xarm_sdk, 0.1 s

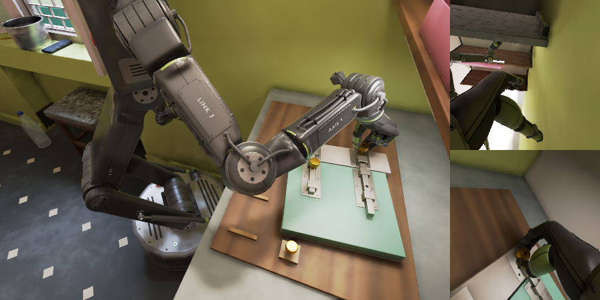R 515 -420 874, -2 1 -100, 99 -15 -2, 18, tips 15 31 124, 23 62 124, 6 65 125, -10 40 58, -21 40 52. L 228 188 798, 62 28 73, -45 89 3, 96, tips 15 12 123, 21 -106 124, 4 -106 125, -13 -107 122, -28 -104 102. Base. Camera -3 -711 1344, 24 65 -72, 92 -38 -3
right.set_servo_cartesian([514.9, -419.5, 874.2, -178.9, -0.3, 81.4])
right.set_gripper_position(160)
right.move_thumb(14.9, 30.6, 123.6)
right.move_index(23.4, 62.5, 124.3)
right.move_middle(5.6, 65.0, 124.9)
right.move_ring(-9.5, 40.5, 58.0)
right.move_little(-21.4, 40.5, 52.4)
left.set_servo_cartesian([227.7, 188.2, 797.6, 2.6, 43.0, 28.5])
left.set_gripper_position(850)
left.move_thumb(15.0, 12.1, 123.1)
left.move_index(21.1, -105.7, 124.2)
left.move_middle(4.0, -106.3, 125.3)
left.move_ring(-12.5, -106.9, 121.6)
left.move_little(-28.1, -104.4, 102.2)
base.move(0.0, 0.0, 0.0)

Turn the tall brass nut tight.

right.set_servo_cartesian([516.3, -420.7, 874.2, -178.8, -0.1, 56.1])
right.set_gripper_position(28)
right.move_thumb(16.9, 44.2, 120.0)
right.move_index(22.5, 57.7, 123.1)
right.move_middle(5.7, 56.6, 122.4)
right.move_ring(-10.0, 41.3, 56.9)
right.move_little(-21.2, 41.0, 51.4)
left.set_servo_cartesian([227.8, 188.1, 797.5, 2.6, 43.0, 28.4])
